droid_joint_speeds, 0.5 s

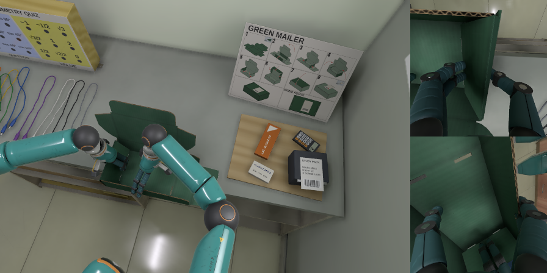R joints 85 26 -58 71 89 -98 -100, 469 1 881, -29 11 -95, -90 31 31, 126, tips 0 -75 145, 12 74 147, -12 73 147. L joints 79 53 -62 100 80 -87 -27, 491 143 879, 4 -6 -100, -2 100 -6, 35, tips 0 22 145, 12 -30 147, -12 -30 147. Torso joints 460. Base. Camera 229 -230 1855, 41 7 -91, 23 -97 3

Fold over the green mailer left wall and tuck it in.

[0.00, 0.00, 0.00, -0.01, 0.00, 0.00, 0.00, 0.07, 0.000, 0.000, 0.000, 0.000, 0.003, 0.000, 0.000, 0.003, -0.001, -0.02, -0.01, -0.01, -0.01, -0.03, 0.02, 0.00, 0.84, 0.000, 0.000, 0.000, 0.000, 0.000, 0.000, 0.000, 0.000, 0.000, -0.001, 0.000, 0.000, 0.000]
